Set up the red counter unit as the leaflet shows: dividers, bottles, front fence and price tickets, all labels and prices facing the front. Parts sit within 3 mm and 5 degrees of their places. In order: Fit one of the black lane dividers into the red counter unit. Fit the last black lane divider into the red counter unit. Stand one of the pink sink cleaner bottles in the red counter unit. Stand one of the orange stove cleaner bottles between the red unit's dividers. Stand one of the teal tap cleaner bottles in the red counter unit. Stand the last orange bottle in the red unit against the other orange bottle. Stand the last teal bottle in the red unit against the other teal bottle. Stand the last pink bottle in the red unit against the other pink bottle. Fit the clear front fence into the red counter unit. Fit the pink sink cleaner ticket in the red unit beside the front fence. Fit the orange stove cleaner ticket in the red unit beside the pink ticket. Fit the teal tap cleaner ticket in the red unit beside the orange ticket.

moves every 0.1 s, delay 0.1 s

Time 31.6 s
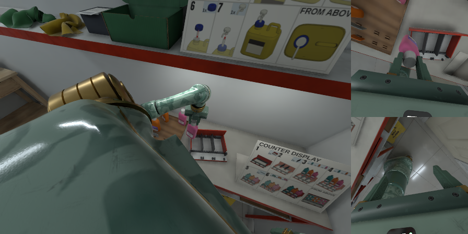C552 R600654220501600500554499416110e580593151 L528636346499600500599501486032e460598330 E557551

L554498498500474499500e553501496
L554501499500476499500e553498491
L553503500501479499500
L550505502501482499500
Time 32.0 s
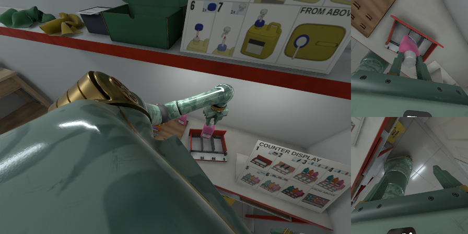C552 R600654220501600500554499416110e580593151 L552635345499600500597501525032e484597329 E557551

L544506502500486499500
L532506501500492499500
L519505501
L507503501
